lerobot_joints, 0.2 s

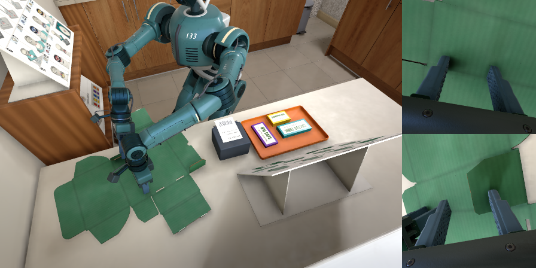R joints 84 -7 -80 56 -118 65 -94, 608 151 62, 47 32 -82, -24 -85 -47, 50. L joints 100 31 -116 55 -72 71 5, 633 280 16, 14 -4 -99, -26 -96 0, 50. Torso joints 238. Base. Camera 727 688 717, -44 -45 -78, -67 74 -4
{"right_j1.pos": 84.1, "right_j2.pos": -7.2, "right_j3.pos": -79.9, "right_j4.pos": 55.9, "right_j5.pos": -117.9, "right_j6.pos": 64.9, "right_j7.pos": -93.8, "right_grip.pos": 45, "left_j1.pos": 100.0, "left_j2.pos": 31.0, "left_j3.pos": -115.6, "left_j4.pos": 55.2, "left_j5.pos": -71.7, "left_j6.pos": 70.5, "left_j7.pos": 5.2, "left_grip.pos": 46, "t1.pos": 238.0, "forward.pos": 0.0, "left.pos": 0.0, "turn_left.pos": 0.0}

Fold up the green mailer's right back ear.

{"right_j1.pos": 90.1, "right_j2.pos": -9.4, "right_j3.pos": -78.6, "right_j4.pos": 51.5, "right_j5.pos": -113.1, "right_j6.pos": 73.4, "right_j7.pos": -98.2, "right_grip.pos": 45, "left_j1.pos": 98.6, "left_j2.pos": 30.7, "left_j3.pos": -115.7, "left_j4.pos": 54.4, "left_j5.pos": -71.5, "left_j6.pos": 69.8, "left_j7.pos": 4.3, "left_grip.pos": 46, "t1.pos": 237.2, "forward.pos": 0.0, "left.pos": 0.0, "turn_left.pos": 0.0}
